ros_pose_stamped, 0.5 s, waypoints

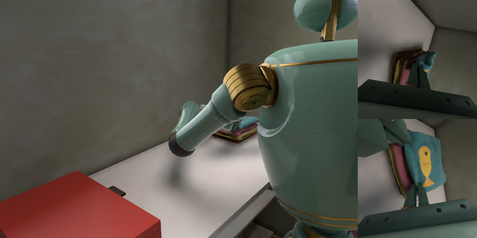R 541 51 860, 57 -51 -64, 35 -56 75, 7. L 635 113 858, 47 -74 -47, 26 -40 88, 4. Base. Camera -583 594 1312, 92 -23 -32, -25 -97 -3
right_pose: {position: {x: 0.5412, y: 0.0507, z: 0.8602}, orientation: {x: 0.857, y: 0.295, z: 0.209, w: 0.368}}
right_gripper: {position: 0.0067}
left_pose: {position: {x: 0.6351, y: 0.1128, z: 0.8580}, orientation: {x: 0.824, y: 0.241, z: 0.144, w: 0.493}}
left_gripper: {position: 0.0037}
base: {forward: 0.0000, left: 0.0000, turn_left: 0.000}

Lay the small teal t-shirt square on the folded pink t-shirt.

right_pose: {position: {x: 0.5375, y: 0.0552, z: 0.8580}, orientation: {x: 0.864, y: 0.297, z: 0.206, w: 0.352}}
right_gripper: {position: 0.0071}
left_pose: {position: {x: 0.6325, y: 0.1173, z: 0.8561}, orientation: {x: 0.829, y: 0.243, z: 0.142, w: 0.483}}
left_gripper: {position: 0.0000}
